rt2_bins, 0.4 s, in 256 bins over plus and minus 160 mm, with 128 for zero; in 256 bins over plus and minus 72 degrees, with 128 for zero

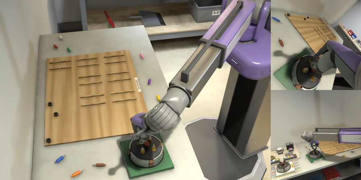R 659 250 952, -1 0 -100, 6 -100 0, 0, tips 16 34 122, 16 64 123, 7 32 71, -8 28 65, -17 31 57. Base. Camera 997 916 1847, -32 -67 -67, -90 43 0

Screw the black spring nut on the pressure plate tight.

0 128 128 129 129 128 216 225 128 121 128 128 133 129 128 130 136 128 129 133 127 129 132 128 128 128
